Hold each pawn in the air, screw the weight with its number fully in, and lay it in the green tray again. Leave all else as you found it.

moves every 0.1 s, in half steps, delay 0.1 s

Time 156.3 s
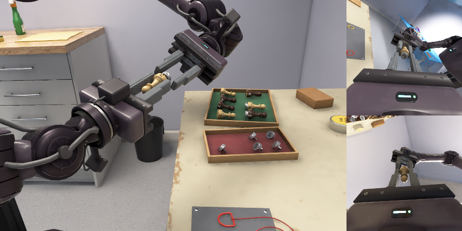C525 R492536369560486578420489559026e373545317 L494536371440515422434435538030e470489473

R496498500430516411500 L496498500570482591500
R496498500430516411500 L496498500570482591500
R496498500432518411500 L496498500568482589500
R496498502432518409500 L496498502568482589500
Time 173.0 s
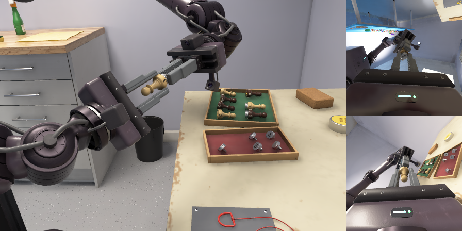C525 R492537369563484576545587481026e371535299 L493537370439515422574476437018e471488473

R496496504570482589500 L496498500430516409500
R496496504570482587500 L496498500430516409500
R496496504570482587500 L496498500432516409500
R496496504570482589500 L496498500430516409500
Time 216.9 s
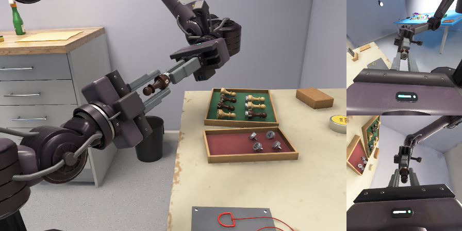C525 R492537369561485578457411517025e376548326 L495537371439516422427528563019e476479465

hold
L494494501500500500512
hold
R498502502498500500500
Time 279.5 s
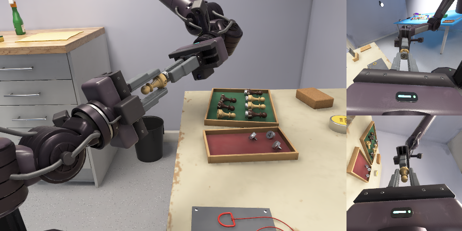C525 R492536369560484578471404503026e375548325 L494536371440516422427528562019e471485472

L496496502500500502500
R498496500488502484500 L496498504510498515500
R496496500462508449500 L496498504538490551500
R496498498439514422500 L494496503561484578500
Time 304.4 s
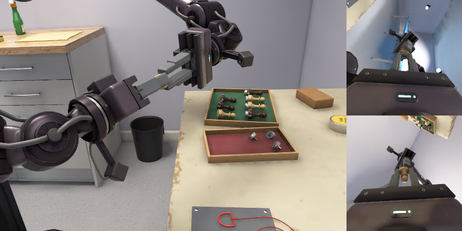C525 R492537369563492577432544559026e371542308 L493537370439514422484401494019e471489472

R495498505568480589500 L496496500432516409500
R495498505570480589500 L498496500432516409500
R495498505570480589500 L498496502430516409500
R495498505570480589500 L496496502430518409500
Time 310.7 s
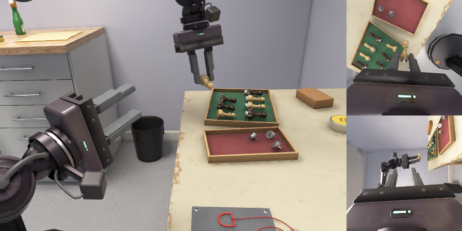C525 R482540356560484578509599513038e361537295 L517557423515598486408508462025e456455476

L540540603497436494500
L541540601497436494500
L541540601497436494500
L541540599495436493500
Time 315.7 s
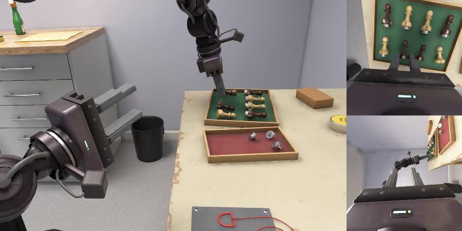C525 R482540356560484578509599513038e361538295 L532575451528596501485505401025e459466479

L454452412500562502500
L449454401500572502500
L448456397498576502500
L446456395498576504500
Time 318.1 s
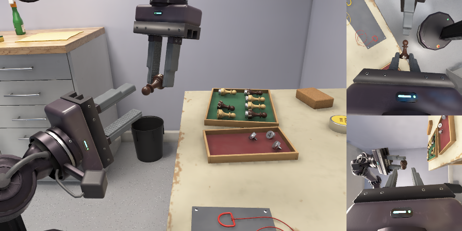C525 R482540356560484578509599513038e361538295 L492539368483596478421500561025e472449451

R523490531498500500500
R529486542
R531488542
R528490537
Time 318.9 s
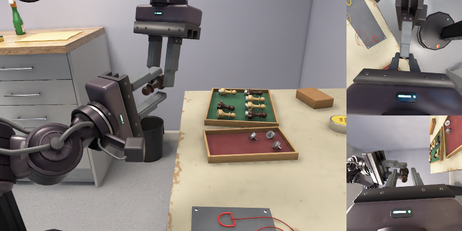C525 R492537369560485578509599512038e372537302 L492539368483596478421500561025e472449451

R496498502
hold
hold
hold
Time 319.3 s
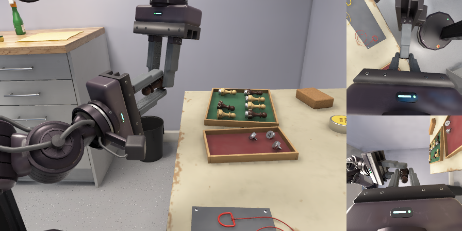C525 R492537369560486578509599511026e373536302 L492539368483596478421500561025e472449451

L496498500500500500512
hold
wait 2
L498498502
hold
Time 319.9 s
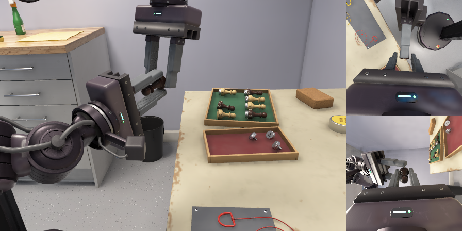C525 R492537369560486578509599511026e372536302 L491539368483596478421500561037e472449451

hold
hold
L512492521
L530488540502496500500
R498498502 L538496539506480499500
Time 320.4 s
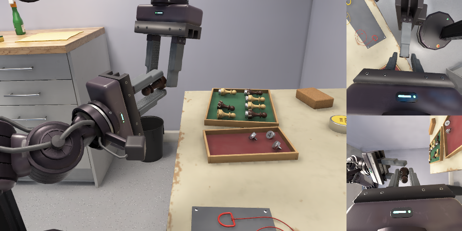C525 R492537369560486578509599511026e372536302 L493538370483596478421500561037e472449452

L539510529512460497491
R498498498495502493500 L544526521518436498500
R496498498486504482500 L552534520521420496500
R496498500470508460500 L556538521519414494500
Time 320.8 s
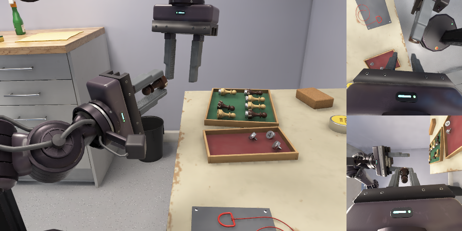C525 R492537369560486578511599509026e373536302 L502540377490598482406496534034e472450452

R498496502456510443500 L556538521515412490500
R496498502449512434500 L554538520512410487500
R496498500448512431500 L554536520508410485500
R496498500448512431500 L554536518506410485500e523524473
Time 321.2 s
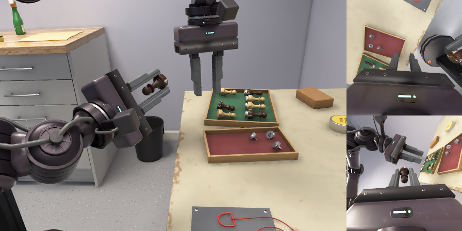C525 R492537369560486578548585479026e373533298 L516550382504600493405502468028e476452447

R498498500448514431500 L556536519502410482500
R498498500448514431500 L556538521498412480500
R496498500447512433500 L554536520497414477500
R496498500448512431500 L554536520493412475500
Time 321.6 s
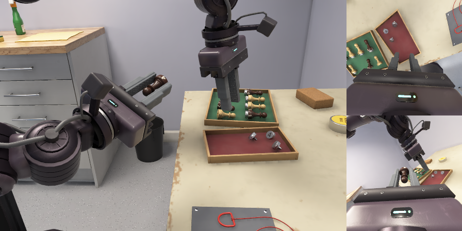C525 R492537369561485578577535447026e375527295 L529558386518598503448512416028e480457441

R496498500448512431500 L554536518489414471500
R498498502448512431500 L554538520487416470500
R498498502448512431500 L552536518485418470500
R496498500448514431500 L543528515485434472500
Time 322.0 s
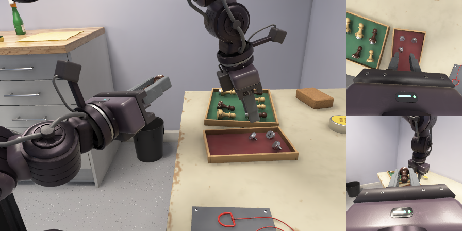C525 R492537369560485578573470438026e378522293 L541567390532594514514510401028e484463435

R496496500449512434500 L529520511488454479500
R496496502458510447500 L513508506493476489500
R496498502470508462500
R496498502484504480500 L498496502500500498500
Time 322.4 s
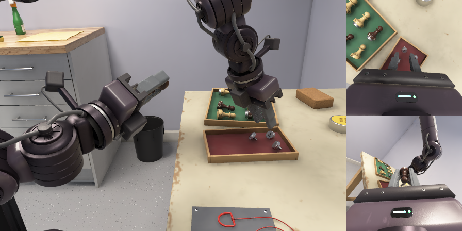C525 R492537369561486578541421454026e380516292 L549573393540590520549497413028e486468430

hold
hold
hold
L504516504
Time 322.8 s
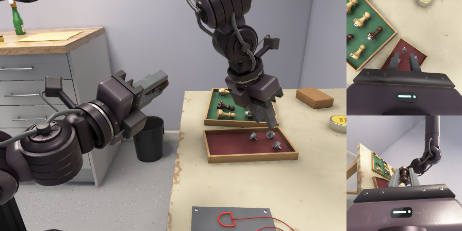C525 R492537369561486578533415459026e381515292 L549572393541589520549497413028e486468430

L511534507498498500500
L515540510
L515536510e505508460
R496498500 L509524507e501496460
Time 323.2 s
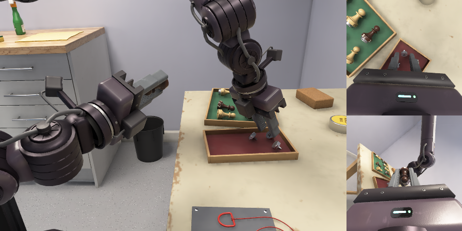C525 R492537369561486578533415459026e381515292 L552580395540590519550496414028e487471428

L504506500500500500471e501502474
L498500502e501506488
Le501504492
hold
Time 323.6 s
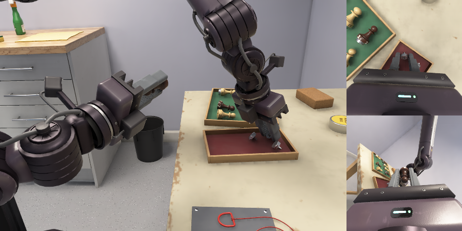C525 R492537369561486578533415459026e381515292 L553583395540590520550496414019e487470423

hold
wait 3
L496476500500502500500
L494454499500506502500
L478446495501524512500
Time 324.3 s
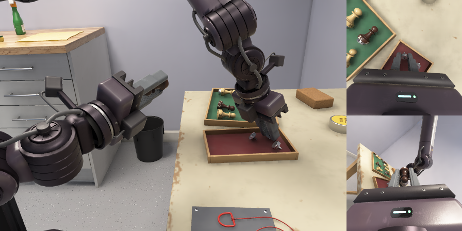C525 R492537369561486578533415459026e381515292 L553581395540590519550496413018e487469424

L463450490501546522500
L451454484499564528500
L444458483494576532500
L442458483491580529500
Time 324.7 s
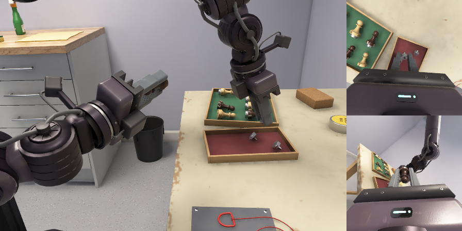C525 R492537369561486578533415459026e381515292 L547570393531595508520502402018e483461434

L442458481487582525500
L440458481484584520500
L440458481480584516500
L442456481475582511500
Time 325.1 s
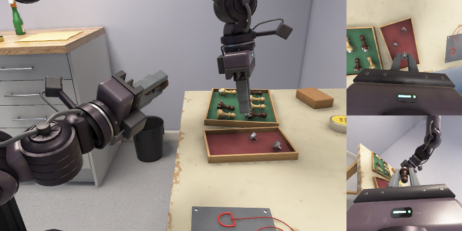C525 R492537369561486578533415459026e381515292 L534561389510598485459491409018e478456446

L442458481471580509500
L440458481467580504500
L440458481464578500500
L442458481458576497500
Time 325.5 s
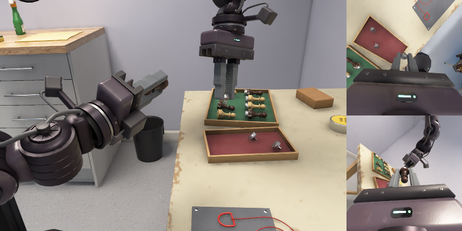C525 R492537369561486578533415459026e381515292 L522552384488593465416472454018e473454454

L442458483455574493500
L442458483451570488500
L440458481447568488500
L442460481443562485500
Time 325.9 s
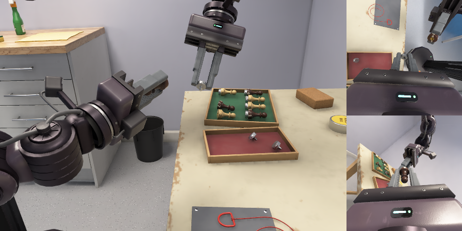C525 R492537369561486578533415459026e381515292 L509543380468579447405473517018e470455461

L446462482446552484500
L456474483461536487500
L471486487481518494500
L481496488492506499500
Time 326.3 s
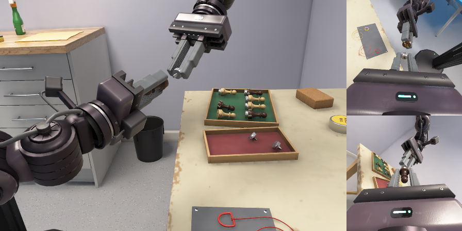C525 R492537369561486578533415459026e381515292 L498536376453561436419498558018e468458466

L489498491498502500500
L494500497
hold
hold
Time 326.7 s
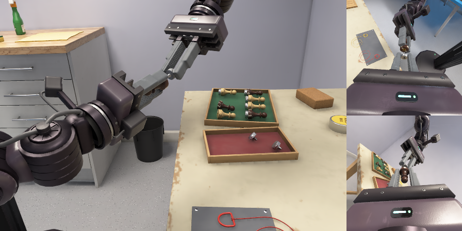C525 R492537369561486578533415459026e381515292 L496536374451559436421500561018e468459466

hold
L493500493
L489502487498500502500
L487502488
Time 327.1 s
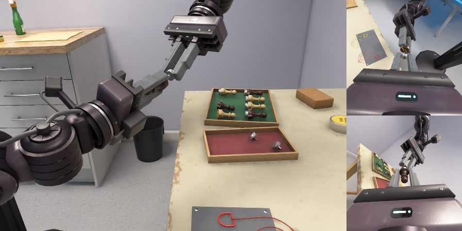C525 R492537369561486578533415459026e381515292 L496536373451559436421500561018e469459466

L491500493
L493498495
L492498497
L492498497
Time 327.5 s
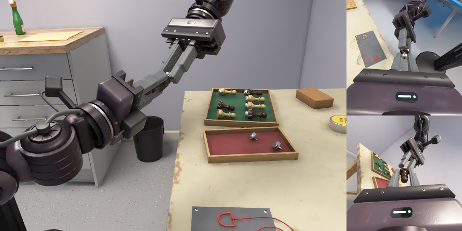C525 R492537369561486578533415459026e381515292 L494537371450558436421500561018e469460466

R498498502505498507500 L492498497
R498498502530494538500
R498498502556488571500
R498498504568484587500
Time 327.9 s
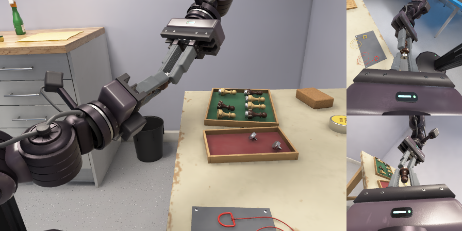C525 R492537369561486578550430448026e380517292 L494537371451558435421500561018e469460466

R498498504572484591500
R498498504572484591500
R498498504570484589500
R498498502570486589500 L494498497
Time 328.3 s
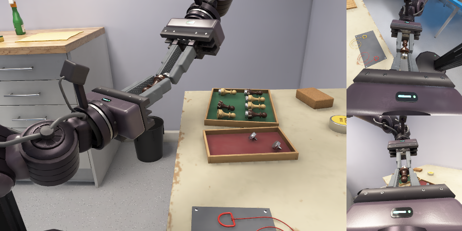C525 R492537369561486578579510440026e376524294 L494537371451558436421500561018e469460466

R498498504572486591500
R498498504572484591500
R498498504572484591500
R498498504572484591500
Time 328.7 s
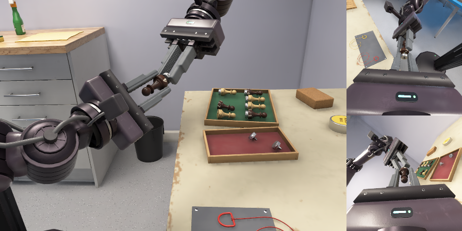C525 R492537368562487577550582474026e373531297 L494537371450558436421500561018e470460466

R498498504572484589500
R498498504572484589500
R498498504570484591500
R497498506570484591500
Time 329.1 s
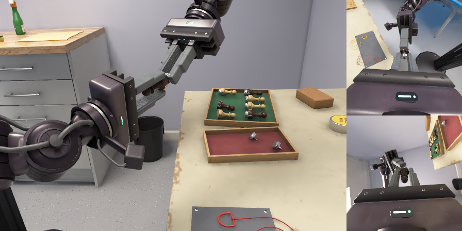C525 R492537368562487578485595527026e372538302 L494537371450558436421500561018e470460466

R497498506572484589500
R497498506572484589500
R498498504572484591500
R498498504572484591500
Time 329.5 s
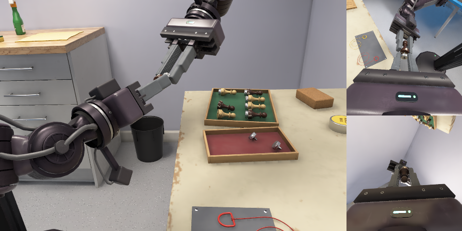C525 R492537369561488578430539560026e372542310 L494537371450558436421500561018e470460466

R498498504570486591500
R498498504570486591500
R498498504572484591500
R498498504572484589500 L496498502
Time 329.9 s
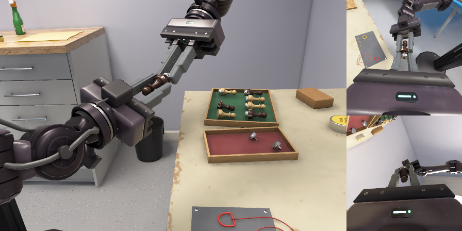C525 R492537369560488579426454549026e374546318 L494537371450558436421500561018e470460466

R498498504567486584500 L498498504
R498498502540492553500 L499498506
R496498500514498518500 L501496506
hold
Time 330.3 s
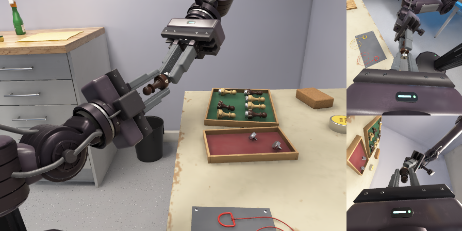C525 R492537369560487579457411518026e376547325 L494537371450558435421500561018e469460466

hold
R496500498 L496498502500500500500
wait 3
L496498502
hold
R496498498
hold
